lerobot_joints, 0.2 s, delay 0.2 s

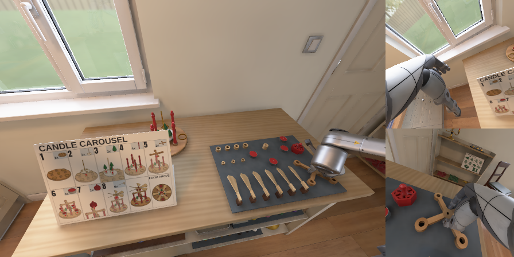R joints 5 94 -32 112 -140 77 -40, 419 -620 808, 28 -7 -96, -10 -99 5, 15, tips 15 29 134, 16 73 135, 7 47 80, -10 44 71. L joints 61 123 -37 129 99 -70 51, 455 480 1227, 0 -1 -100, -97 -26 0, 104, tips 9 10 133, 25 -112 135, 6 -113 135, -11 -113 131. Torso joints 682. Base. Camera 136 -14 1389, 74 -12 -66, -16 -99 0
{"right_j1.pos": 5.4, "right_j2.pos": 93.9, "right_j3.pos": -31.6, "right_j4.pos": 111.8, "right_j5.pos": -139.7, "right_j6.pos": 77.2, "right_j7.pos": -40.0, "right_grip.pos": 14, "right_thumb_x.pos": 15.0, "right_thumb_y.pos": 28.9, "right_thumb_z.pos": 134.0, "right_index_x.pos": 16.5, "right_index_y.pos": 73.3, "right_index_z.pos": 135.4, "right_middle_x.pos": 7.0, "right_middle_y.pos": 46.9, "right_middle_z.pos": 79.9, "right_ring_x.pos": -10.5, "right_ring_y.pos": 43.5, "right_ring_z.pos": 71.0, "left_j1.pos": 61.4, "left_j2.pos": 123.0, "left_j3.pos": -36.8, "left_j4.pos": 129.4, "left_j5.pos": 99.4, "left_j6.pos": -70.4, "left_j7.pos": 51.4, "left_grip.pos": 100, "left_thumb_x.pos": 8.8, "left_thumb_y.pos": 10.0, "left_thumb_z.pos": 133.1, "left_index_x.pos": 24.9, "left_index_y.pos": -112.4, "left_index_z.pos": 134.9, "left_middle_x.pos": 6.5, "left_middle_y.pos": -112.6, "left_middle_z.pos": 135.3, "left_ring_x.pos": -11.3, "left_ring_y.pos": -113.2, "left_ring_z.pos": 131.3, "t1.pos": 681.9, "forward.pos": 0.0, "left.pos": 0.0, "turn_left.pos": 0.0}

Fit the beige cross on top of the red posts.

{"right_j1.pos": 5.3, "right_j2.pos": 94.2, "right_j3.pos": -31.4, "right_j4.pos": 112.0, "right_j5.pos": -139.4, "right_j6.pos": 77.1, "right_j7.pos": -40.0, "right_grip.pos": 0, "right_thumb_x.pos": 15.0, "right_thumb_y.pos": 39.2, "right_thumb_z.pos": 131.2, "right_index_x.pos": 17.6, "right_index_y.pos": 61.6, "right_index_z.pos": 132.7, "right_middle_x.pos": 7.0, "right_middle_y.pos": 46.9, "right_middle_z.pos": 75.9, "right_ring_x.pos": -10.5, "right_ring_y.pos": 43.5, "right_ring_z.pos": 68.0, "left_j1.pos": 61.4, "left_j2.pos": 123.0, "left_j3.pos": -36.9, "left_j4.pos": 129.4, "left_j5.pos": 99.5, "left_j6.pos": -70.4, "left_j7.pos": 51.4, "left_grip.pos": 100, "left_thumb_x.pos": 8.8, "left_thumb_y.pos": 10.0, "left_thumb_z.pos": 133.1, "left_index_x.pos": 24.9, "left_index_y.pos": -112.4, "left_index_z.pos": 134.8, "left_middle_x.pos": 6.5, "left_middle_y.pos": -112.6, "left_middle_z.pos": 135.3, "left_ring_x.pos": -11.3, "left_ring_y.pos": -113.2, "left_ring_z.pos": 131.3, "t1.pos": 681.9, "forward.pos": -0.2, "left.pos": -0.1, "turn_left.pos": 0.0}
